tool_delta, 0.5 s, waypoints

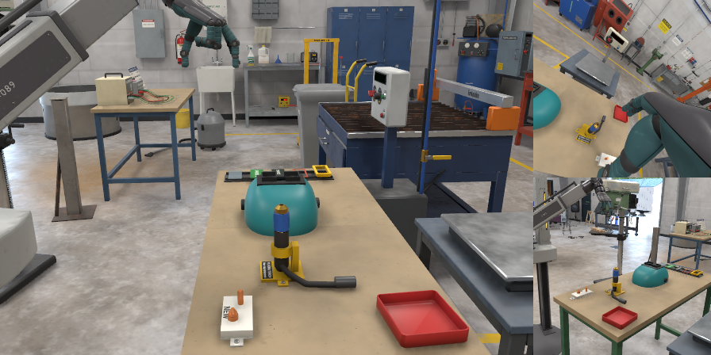R -121 65 1045, 0 100 0, 98 0 -19, 93, tips 15 -10 122, 24 103 119, 6 105 123, -9 32 78, -19 32 71. Camera 553, 0 30 95, 100 1 0

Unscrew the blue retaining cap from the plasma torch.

R491522553491515522473t500519500i500486504m500481500r500500500l501500500
